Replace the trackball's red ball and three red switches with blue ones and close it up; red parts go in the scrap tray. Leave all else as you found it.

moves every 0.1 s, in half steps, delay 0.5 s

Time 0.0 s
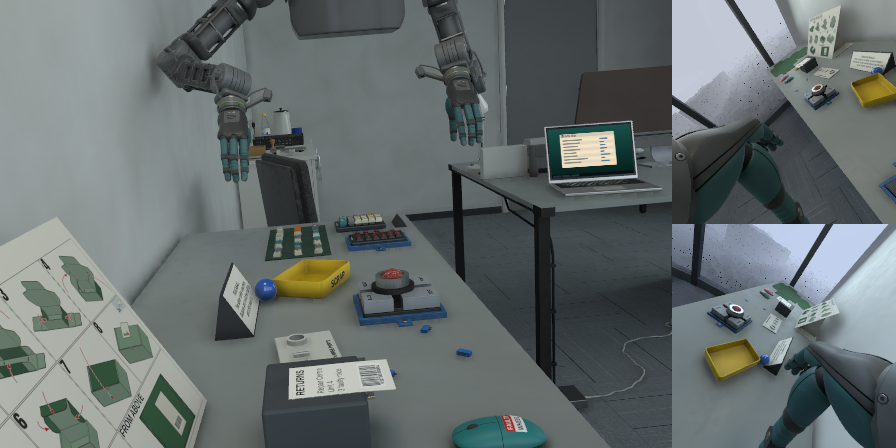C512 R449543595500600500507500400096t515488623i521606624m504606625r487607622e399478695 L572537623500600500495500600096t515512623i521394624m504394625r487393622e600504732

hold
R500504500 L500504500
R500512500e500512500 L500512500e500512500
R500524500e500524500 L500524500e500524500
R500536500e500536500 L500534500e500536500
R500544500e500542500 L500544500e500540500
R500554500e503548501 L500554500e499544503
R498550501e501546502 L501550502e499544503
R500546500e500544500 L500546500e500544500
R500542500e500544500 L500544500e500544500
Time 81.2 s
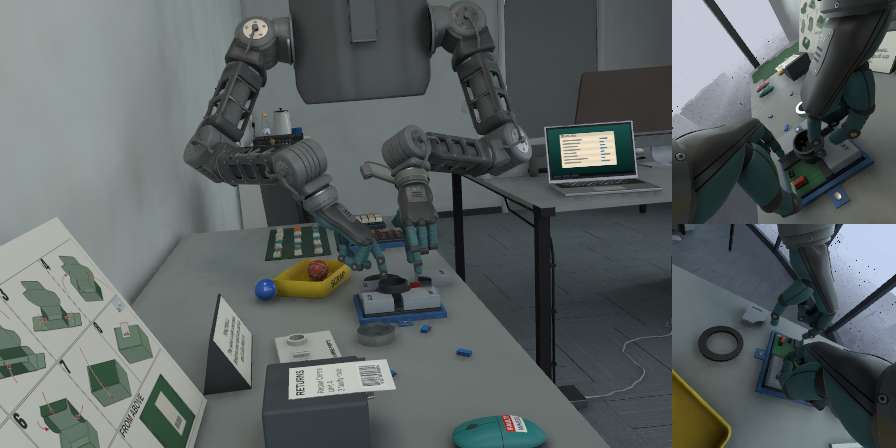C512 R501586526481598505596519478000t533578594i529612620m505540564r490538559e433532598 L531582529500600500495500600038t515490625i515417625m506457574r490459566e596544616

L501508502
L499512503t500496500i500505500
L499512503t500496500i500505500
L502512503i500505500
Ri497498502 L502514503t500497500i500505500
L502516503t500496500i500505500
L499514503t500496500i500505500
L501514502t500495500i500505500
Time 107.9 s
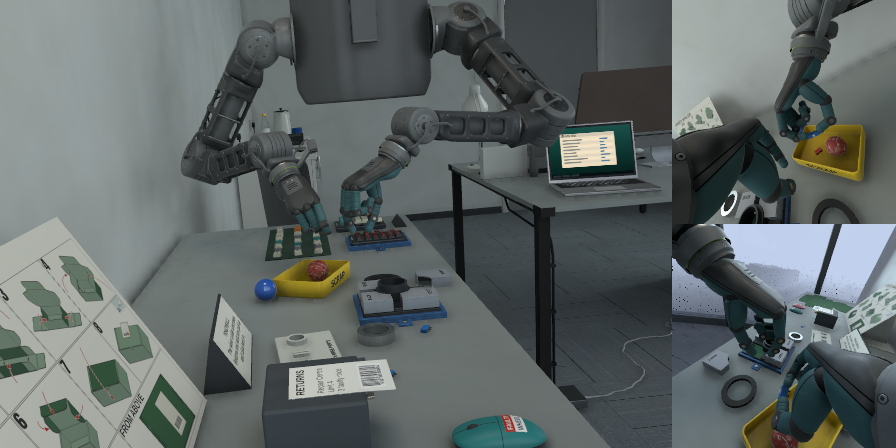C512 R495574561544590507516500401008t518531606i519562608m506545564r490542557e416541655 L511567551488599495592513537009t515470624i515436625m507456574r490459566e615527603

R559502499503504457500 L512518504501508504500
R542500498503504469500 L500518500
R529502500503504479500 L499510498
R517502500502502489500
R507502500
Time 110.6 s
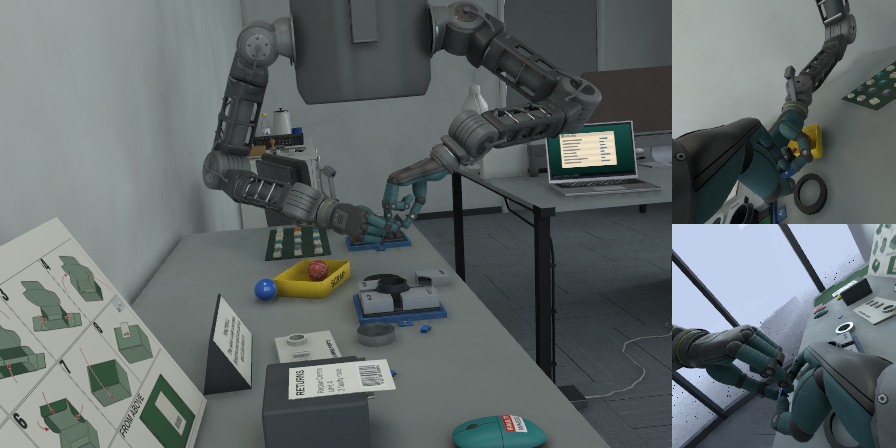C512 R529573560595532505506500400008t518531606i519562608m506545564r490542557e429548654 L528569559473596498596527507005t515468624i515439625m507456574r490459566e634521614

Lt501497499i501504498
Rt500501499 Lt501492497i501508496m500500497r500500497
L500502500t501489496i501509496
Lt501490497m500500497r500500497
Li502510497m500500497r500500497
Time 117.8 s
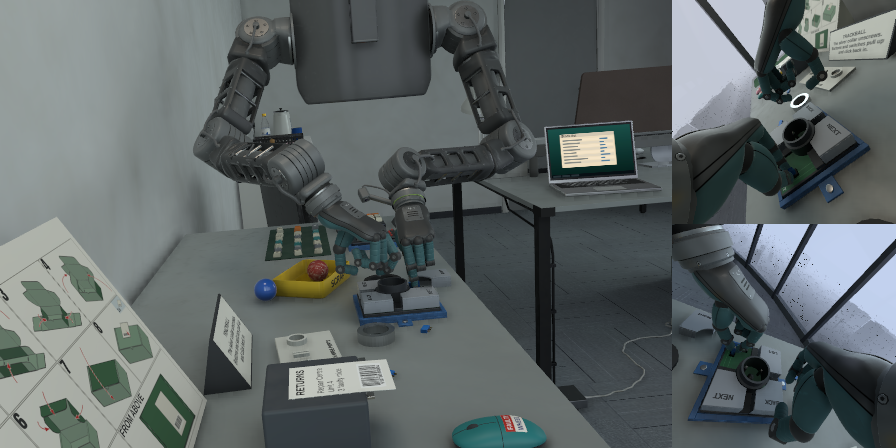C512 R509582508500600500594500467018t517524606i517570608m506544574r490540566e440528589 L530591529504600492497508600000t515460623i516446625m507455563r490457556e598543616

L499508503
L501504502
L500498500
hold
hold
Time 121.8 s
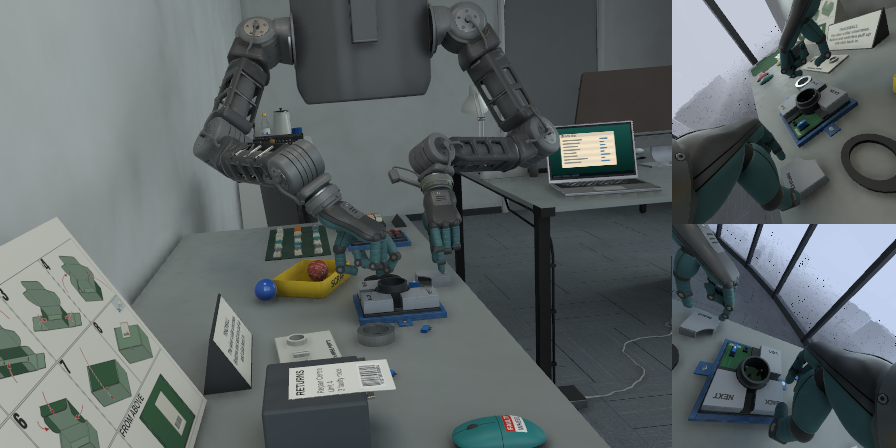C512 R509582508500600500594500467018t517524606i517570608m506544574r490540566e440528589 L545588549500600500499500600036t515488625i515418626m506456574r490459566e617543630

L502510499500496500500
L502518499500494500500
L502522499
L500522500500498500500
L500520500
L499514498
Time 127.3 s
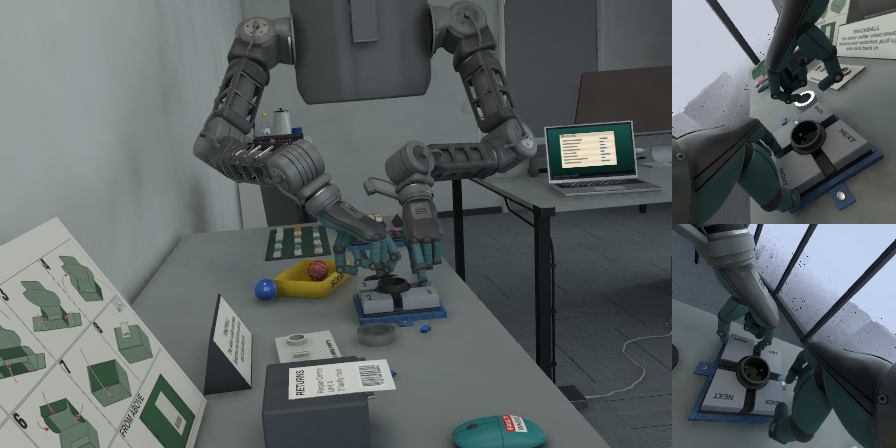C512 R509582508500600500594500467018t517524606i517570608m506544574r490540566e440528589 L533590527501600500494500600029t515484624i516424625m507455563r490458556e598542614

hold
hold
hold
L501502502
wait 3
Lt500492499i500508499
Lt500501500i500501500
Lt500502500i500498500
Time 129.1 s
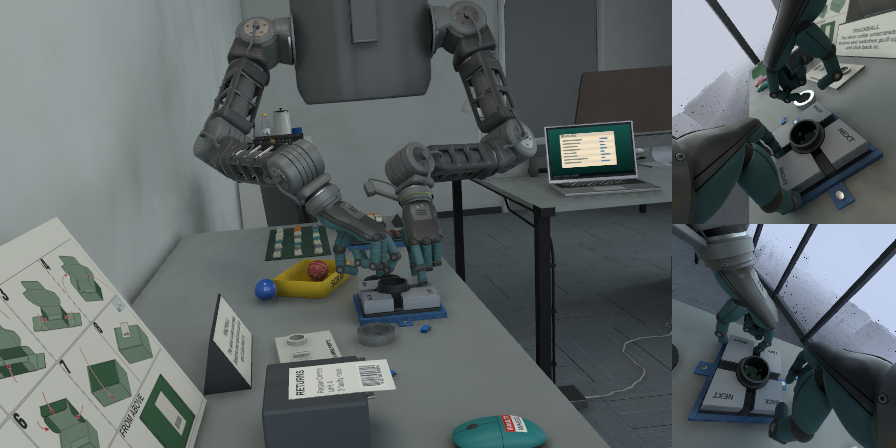C512 R509582508500600500594500467018t517524606i517570608m506544574r490540566e440528589 L533590527501600500494500600034t515487624i515421625m507455563r490457556e598542614

L500468500m500500501e509494492
L502474506m500501505r500502504
L501486519t500499500m500500506r500503506
L500498529i500499500m500500506r500502507
L500506532m500500506r500501506
L501510523m500501505r500500504
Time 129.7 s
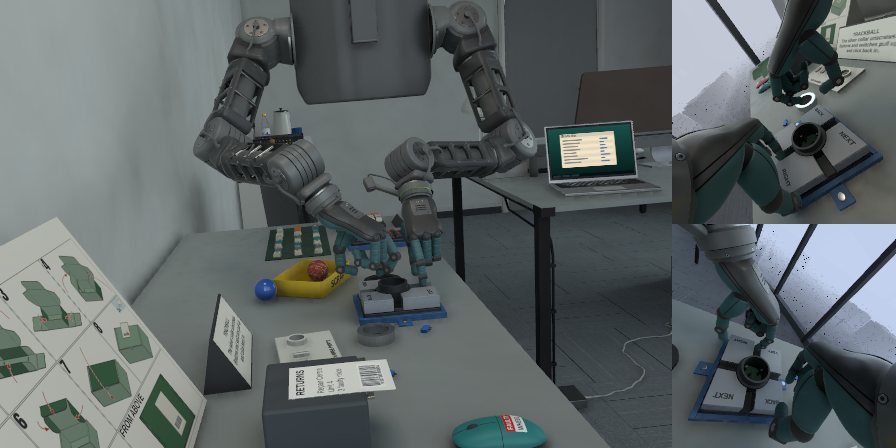C512 R509582508500600500594500467018t517524606i517570608m506544574r490540566e440528589 L532587527501600500494501600035t515488624i515420625m507455563r490457556e598542614

L501514512
L501518504m500500502r500500501
L498520501r500500501
L499520503
L501524504
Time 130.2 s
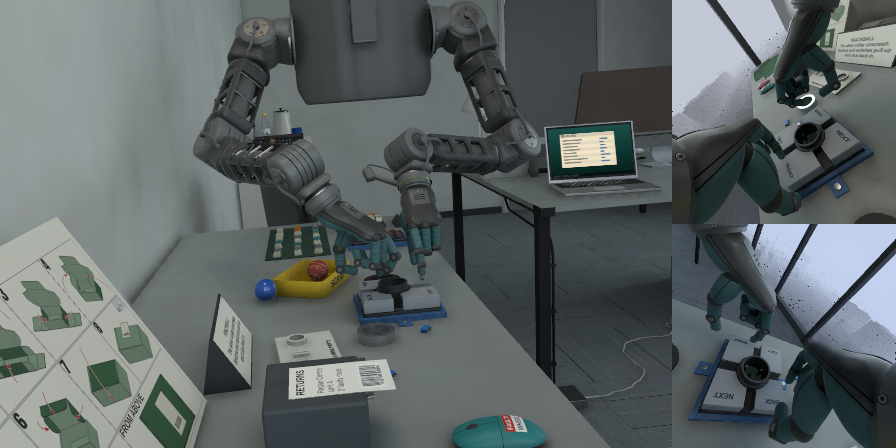C512 R509582508500600500594500467018t517524606i517570608m506544574r490540566e440528589 L533584532501600500494501600035t515487624i515419625m507456570r490459563e601542616

L500526507503500501500
hold
L502516506i500497501
L501504504i501497501
L502490503i501496501
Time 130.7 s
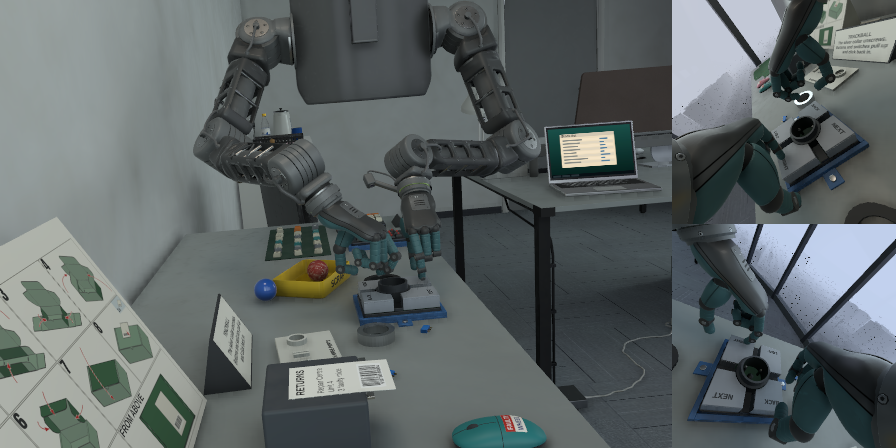C512 R509582508500600500594500467018t517524606i517570608m506544574r490540566e440528589 L533587533501600498494502600034t515487624i515421625m506456574r490460566e601543617

L501476502i501497501
L502474499i500499500
L499484498i500501500
hold
Li500501500
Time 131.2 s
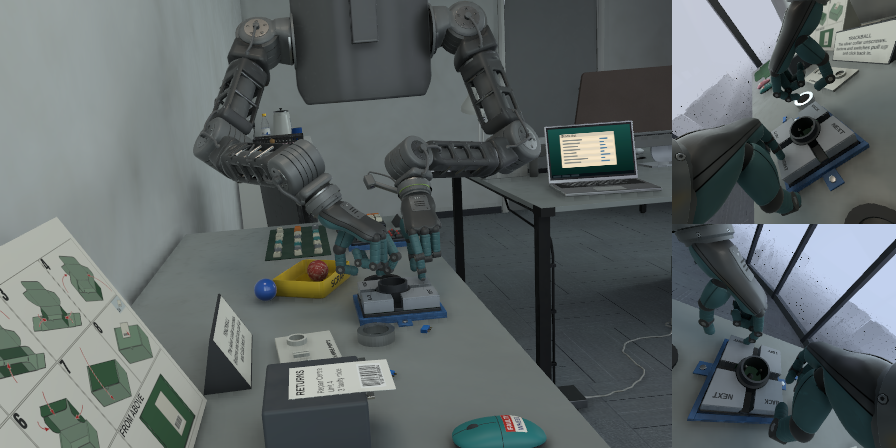C512 R509582508500600500594500467018t517524606i517570608m506544574r490540566e440528589 L533587533500600498494502600034t515487624i515420625m506456574r490460566e601544618

hold
Rt504502501i499503502m500500502
Rt525515503i499520508m499499515r500499507
Rt544534496i501549505m497528546r498508533
Rt545552482i504559495m497581544r495549553
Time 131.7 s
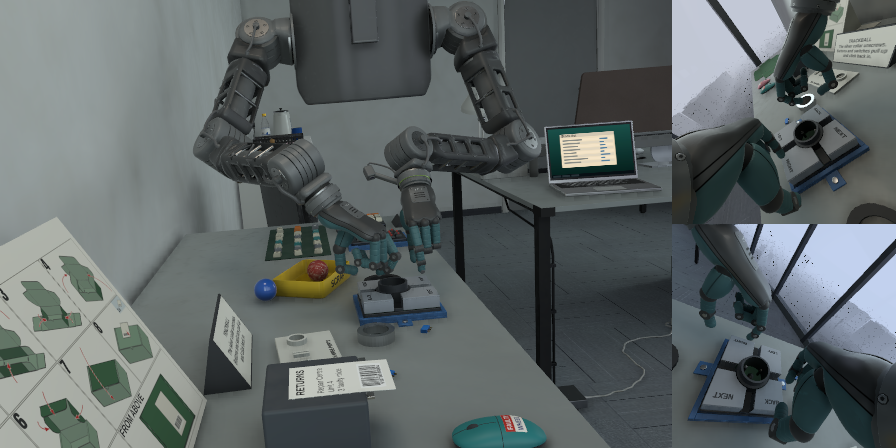C512 R509582508500600500594500467018t517524606i517570608m506544574r490540566e440528589 L533583533500600500494500600035t515487624i515418626m506456574r490460566e601543617

Rt524559469i508547486m499602516r492594532
Rt496551469i509527483m501579487r493596498
Rt488531480r498561477
Rt491512492i504504496m500508494
Rt497498505i502495505m500476514r501496504
Rt494488514i502482516m500421512r503452522
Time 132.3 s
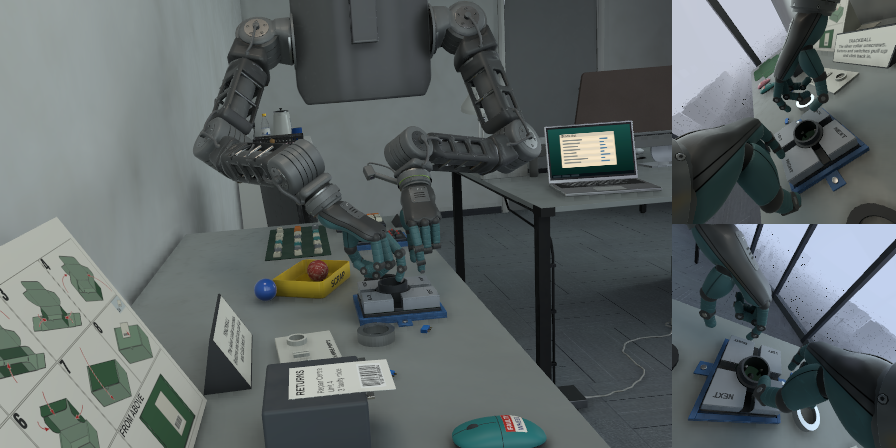C512 R509582508500600500594500467024t559553605i517615615m504569620r488548600e440528589 L533583533500600500494500600035t515487624i515419626m506456574r490460566e601543617

Rt485482518i502475519m501396473r506405503
Rt478481513i502480514m501422445r507405455
Rt481487506m501468448r506443438
Rt488496500i500492504
Rt495497501m500500493
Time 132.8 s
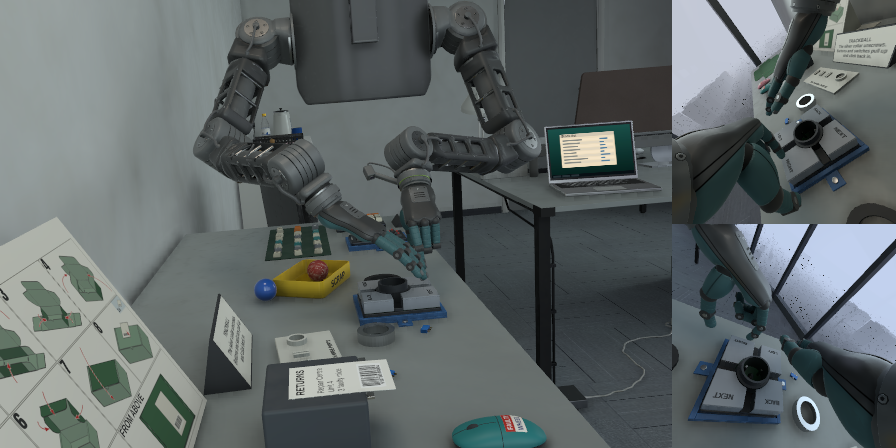C512 R509582508500600500594500467025t558601576i527640600m504643612r482642600e440528589 L533583533500600500494500600035t515487624i515419626m506456574r490460566e601543617

Rt500498502m500501495r500501497
R498498501500498500500t501497501m500501496 L500500493
R496492501501498504500t500498500i500499500 L501498480
R489488498502496511500 L501496458e491486472
R483492497505492518500 L502496438e486480461
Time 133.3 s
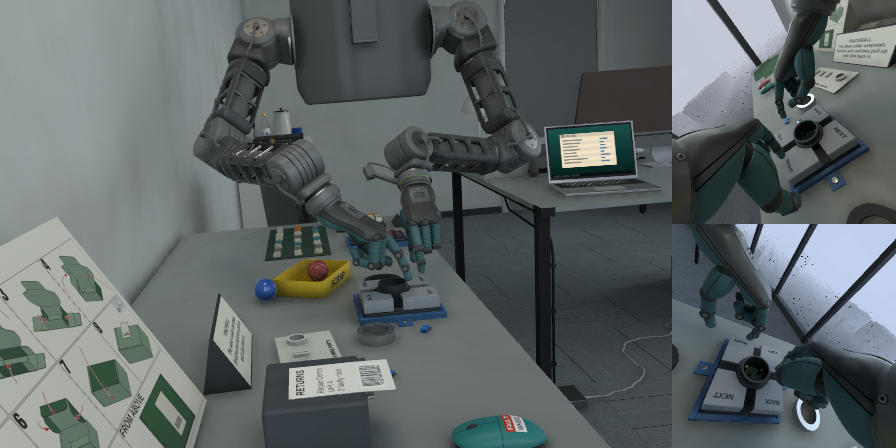C512 R509582508500600500594500467000t534580594i529614619m505539569r490537562e440528589 L533583533500600500494500600035t515487624i515419626m506456574r490460566e601543617

R478498496506490523500 L503494426
R477500498507490524500 L502494424501502502500
R480500499507492522500 L503496436
R486502500506494516500 L502496453
R493502500501496509500 L501498473
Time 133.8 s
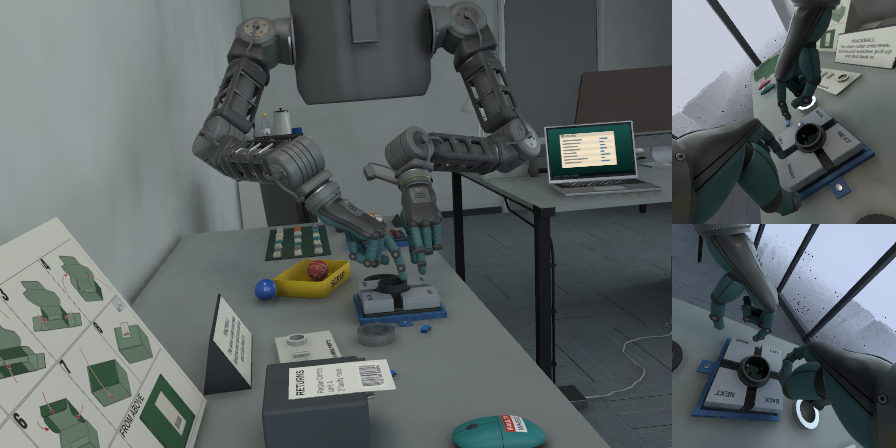C512 R508581508497600501595504468000t533578594i529610621m505540564r490538559e440527588 L533583529500600500494500600035t515487624i515419626m506456574r490460566e600542614

R496502501501498504500 L499500488
L501502497
hold
hold
L500500500
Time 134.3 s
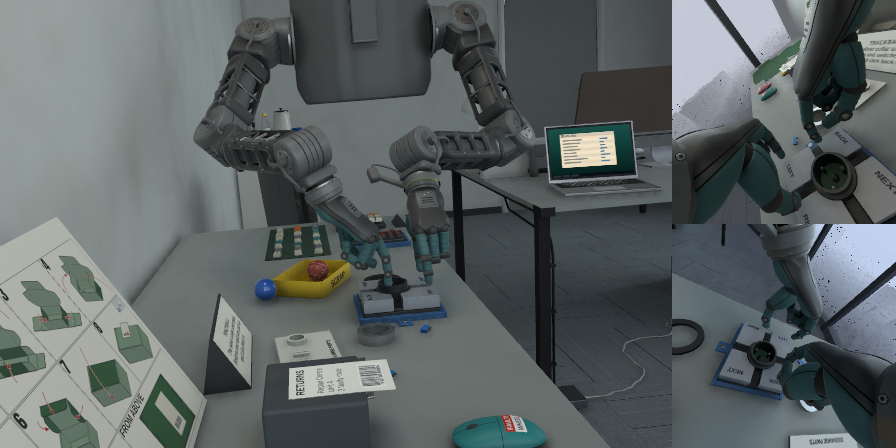C512 R502580507478597506594523476000t532578594i529610621m505540564r490538559e442522583 L533582512500600500495499600035t515487624i515419626m506456574r490460566e594536604

hold
hold
R500510500 L501512497
R503522501 L499524496500502500500
R501530502 L498530497
R501528502 L499526498
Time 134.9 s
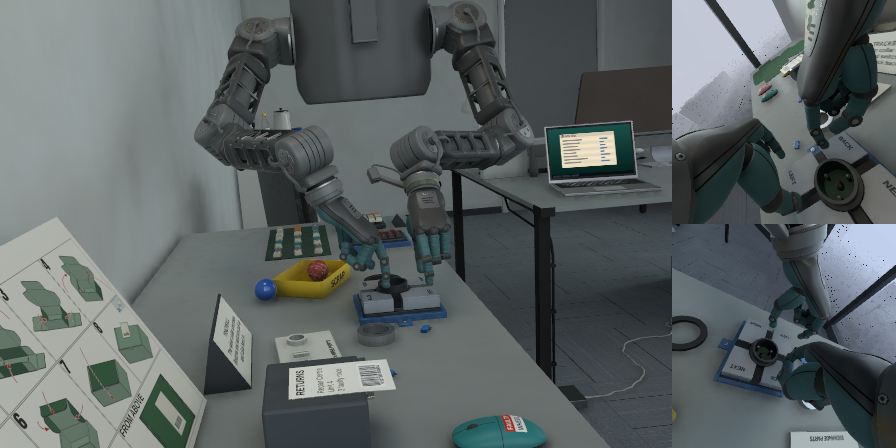C512 R501580508476597506594525477000t532578594i529610621m505540564r490538559e443521583 L533582510500600500495500600035t515487624i515419626m506456574r490460566e593536603

R499528498 L500524500
R498534501 L500524500
R497534507 L501516502
R497534509i497503500 L502506503
hold
Ri496504499
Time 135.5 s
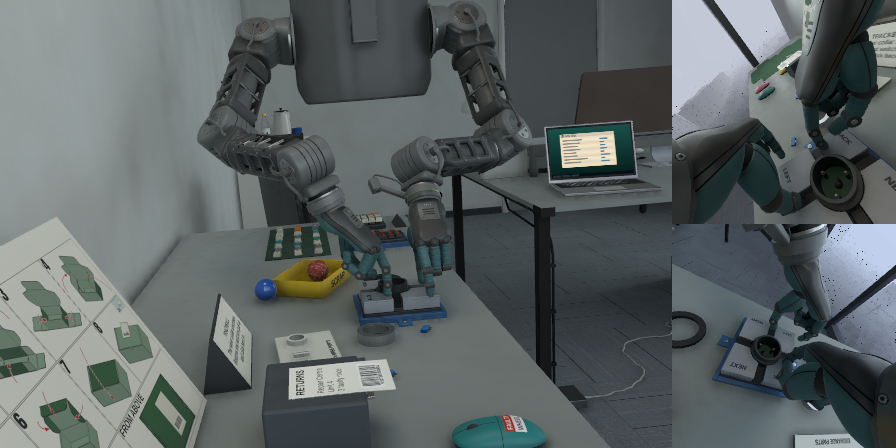C512 R502584507477597506594524477000t532578594i530609621m505540564r490538559e444522583 L533587510500600500495500600035t515487624i515419626m506456574r490460566e592536603

Ri496505499 Li499505500
Ri495505499
Ri494506499 Li500505500
Ri494506498 Li500506500
R499532510i493506498 Li500506500
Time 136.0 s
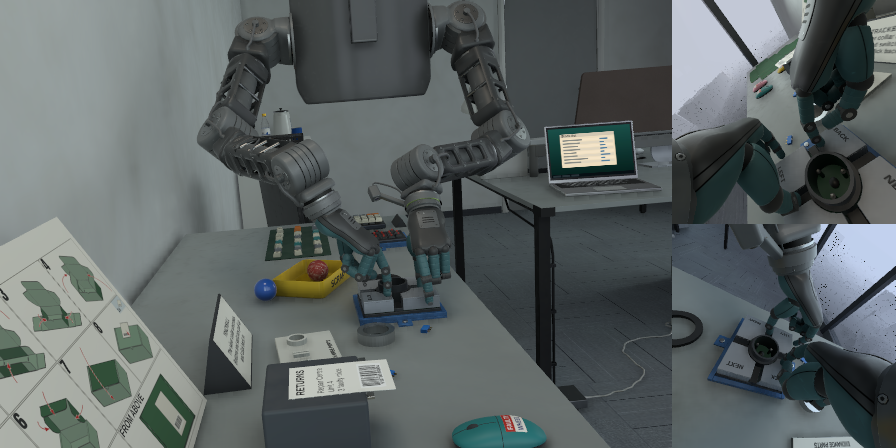C512 R502585506482598505596519478000t532578594i533606622m505540564r490538559e444523584 L533590509500600500495500600035t515487624i515419626m506456574r490460566e591537604

Ri493506498 Lt500499500i500502499
Ri492506498 Lt501485498i502514497m500500499r500500499
Ri492506497 Lt503471494i504526492m500500497r500500497
Ri491507497 Lt503463490i505535488
R500532507i491507497 Lm500500497r500500497
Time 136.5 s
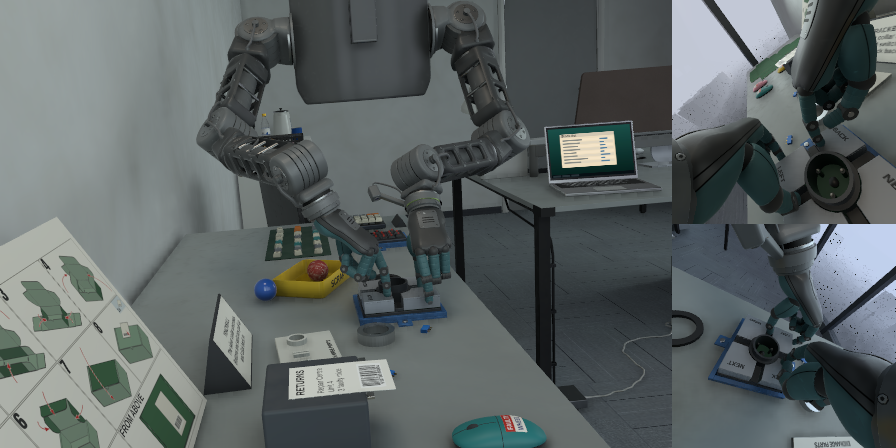C512 R502585506482598505596518478000t532578594i532608622m505540564r490538559e444523584 L533590509500600500495500600032t515487624i515424626m507456574r490460566e591537604

Ri491506498 Li505536487m500500497r500500497
R499534506i491506498 Lm500500497
Ri490506498 Lt504465490m500500497r500500497
hold
Lm500500497r500499497
Ri490507497
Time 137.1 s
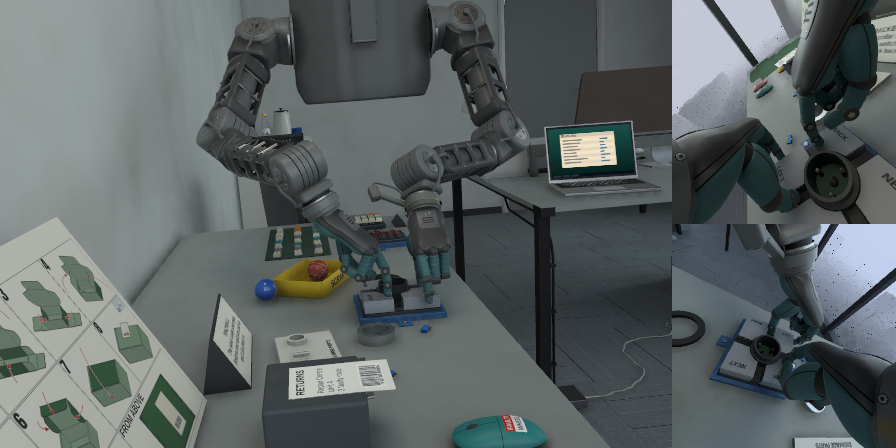C512 R502585507482598505596518479000t532578594i530609621m505540564r490538559e444523584 L533590509500600500495500600028t514484624i514426625m507456571r490459563e591537604

hold
Li506535488m500500497r500499498
R500526507i493503499
Ri496503499 L501498502
Ri497503499 L488494503
Ri498503499 L483490504
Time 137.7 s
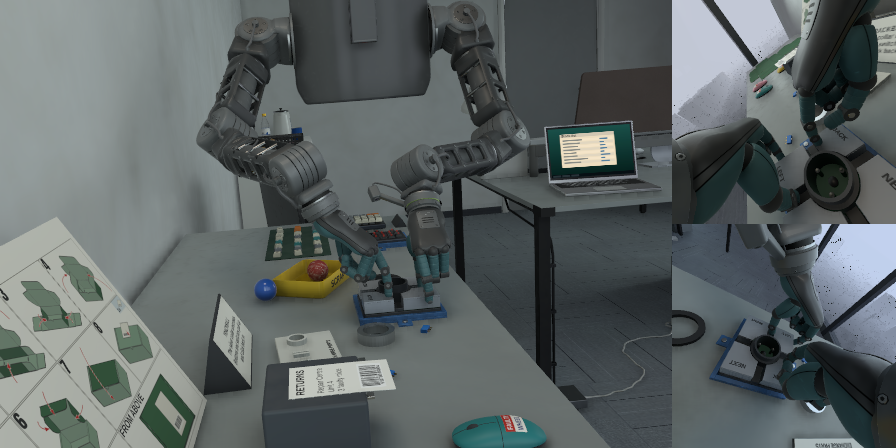C512 R502586507483598505596518479000t532578594i528612621m505540564r490538559e444523584 L533590509500600500495500600028t514484624i514426625m507456566r490459558e591537604

Ri499502500 L483486504
L483484504t498463490i489534487m500499500r500499500
Ri498501500 L483480504
Ri498501500
Ri498498501 Li506534488
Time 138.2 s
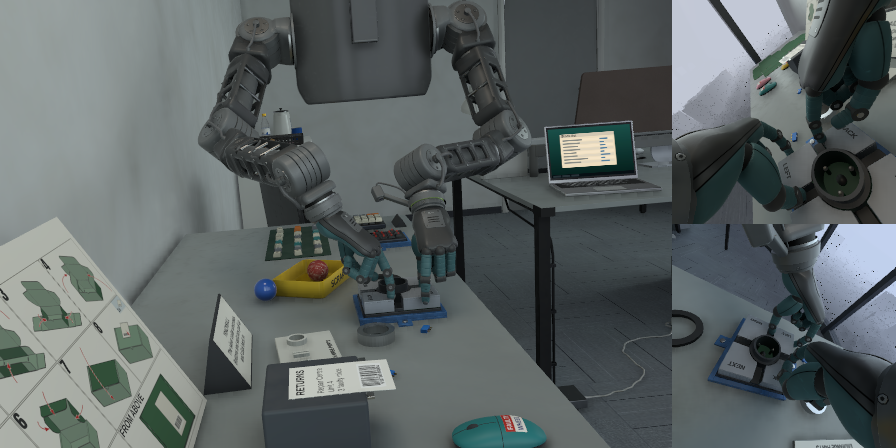C512 R502586507482598505596519478000t532578594i524612620m505540564r490538559e444523584 L535590509501600501492500600029t523486624i531428626m507456563r490458556e592537604

Ri499498501
hold
Ri500499501 Lt500464489i506535488
Ri500497501
Ri500497501
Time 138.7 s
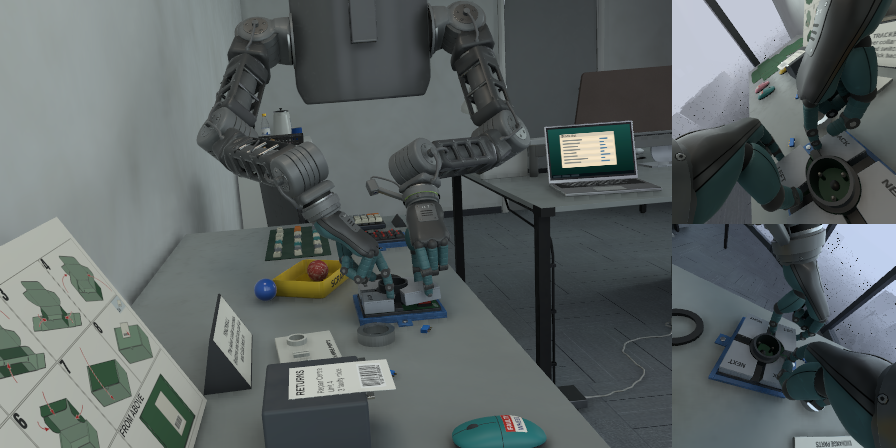C512 R502586506482598504596519478000t532578594i526614620m505540564r490538559e444523584 L533587509500600500495500600028t519484624i514426625m507455563r490457556e592536604

Ri500498501 L503504505
Ri500497502
Ri500496502 L502502506t500465490
Ri500496502
hold
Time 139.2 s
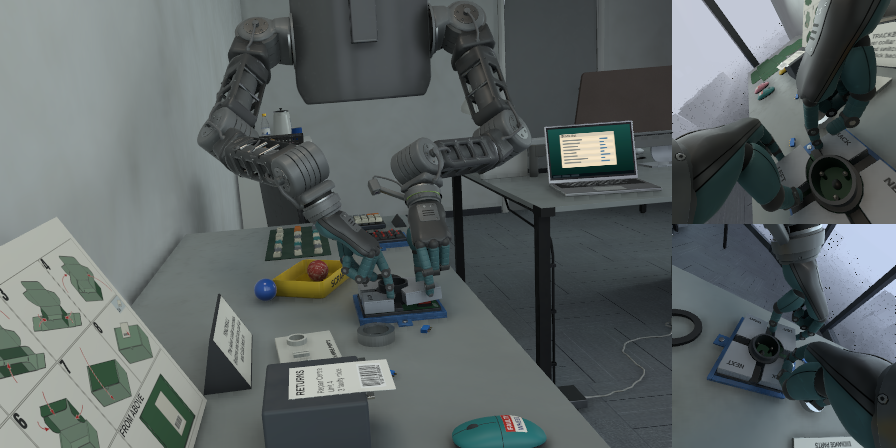C512 R502586506482598504596519478000t532578594i527613621m505540564r490538559e444523584 L533587509500600500495500600028t518484624i514426625m507455563r490457556e592536604

Ri500496502 L502494503t499470492i505530491
L502480503t498474494i504527493
L515468504t499477495i504524494
Ri500497501 L536466507t500479496i502522495e536494500
L549474508t502480496i503521495
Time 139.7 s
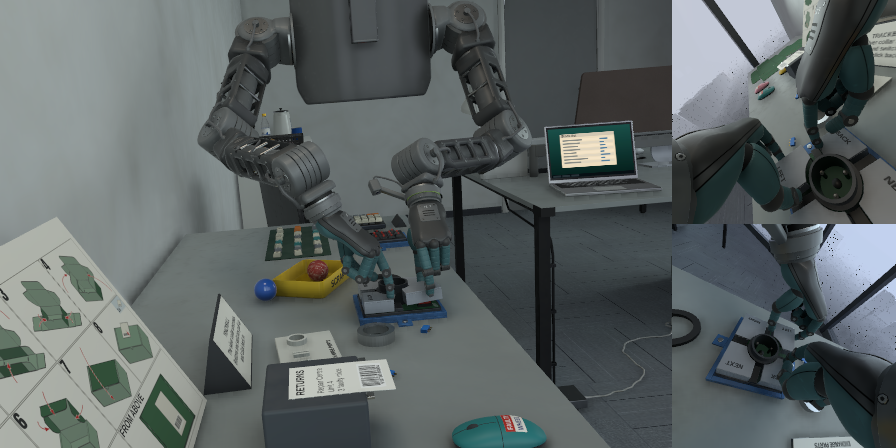C512 R502586506482598504596519477000t532578594i528611621m505540564r490538559e444523584 L533587509500600500495500600029t517484624i514426625m507455563r490457556e592537604

Ri500496501 L546484508t502481497i501520496
Ri500495502 L529492507t502482497i502519496
L515498504
L505500504i502518496
Ri499495502 Lt503483497
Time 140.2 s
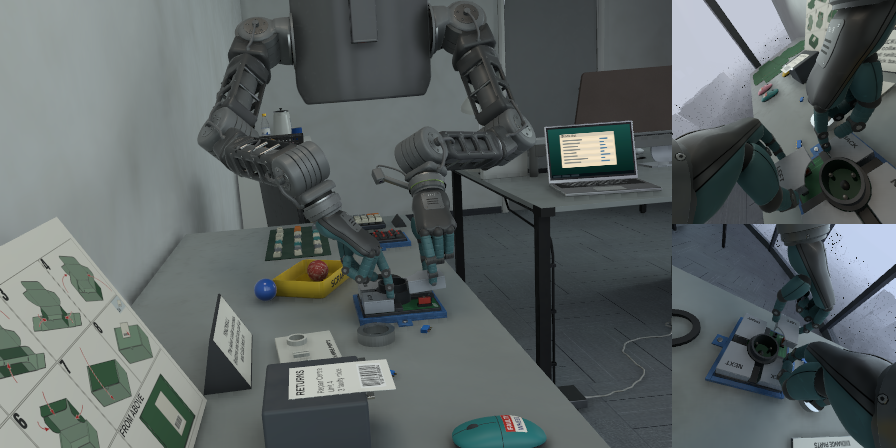C512 R502586506482598504595519477000t532578594i529612621m505540564r490538559e444523584 L536581510500600500495500600029t513484624i516425626m507455563r490457556e596536604

hold
Ri499494502 Li502517496
L501502504
hold
hold
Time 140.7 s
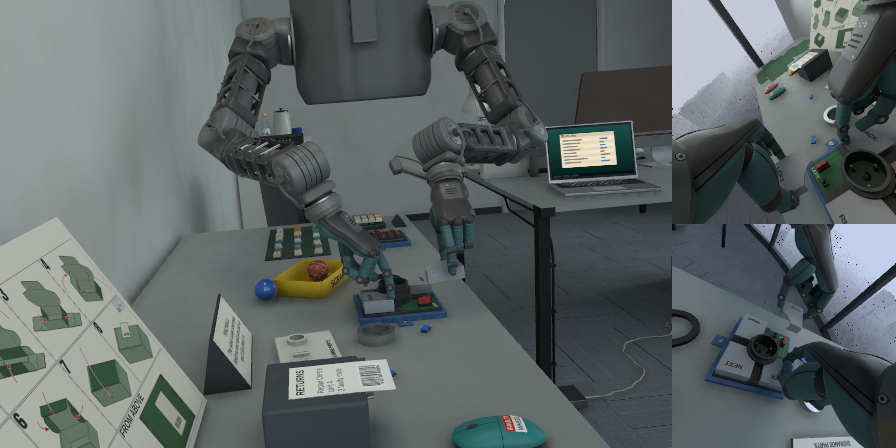C512 R502586506482598504595519477000t532578594i529611621m505540564r490538559e444523584 L543579510500600500495500600029t513485624i515425626m507455563r490457556e601535605

hold
hold
L499502506
hold
Ri500494503
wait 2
L500504522
Ri499494502 L500506543
L502512571
L503512590
L504514606501500502500e543520565
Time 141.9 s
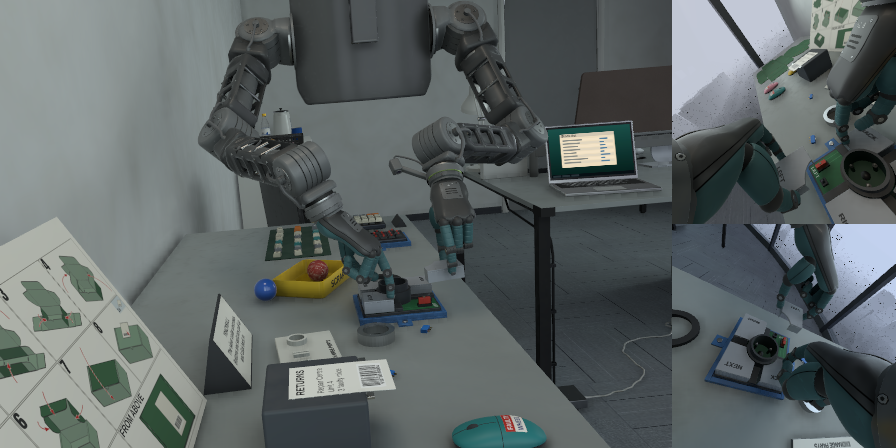C512 R503586506482598504595519477000t532578594i529610621m505540564r490538559e444523584 L543579510500600500495500600030t515485624i515426625m507455563r490457556e601536605

L502516614e544518569
L502522614e541516571
L501530605501500502500e534512569
L502546571e520508552
L502558535e506508530
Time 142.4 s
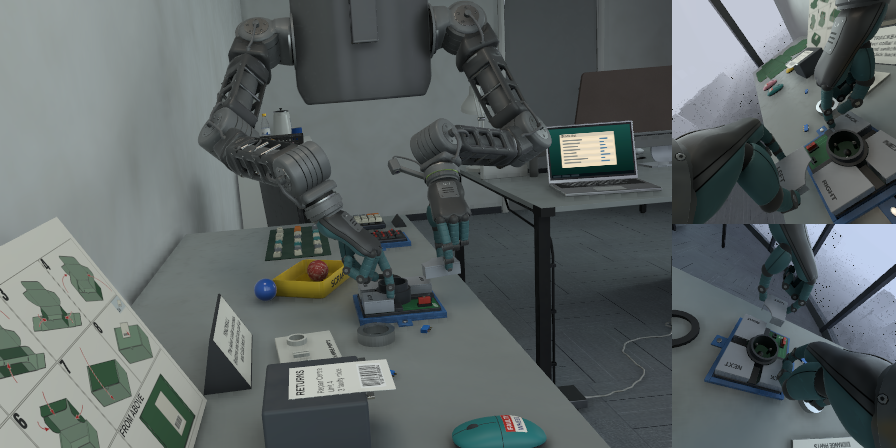C512 R503586506482598504595519477000t532578594i529610621m505540564r490538559e445523584 L544580522500600500495500600030t515485624i515426625m507455563r490457556e606539613

L498554511e496506512
L499536506
L501518504
L501508504
hold
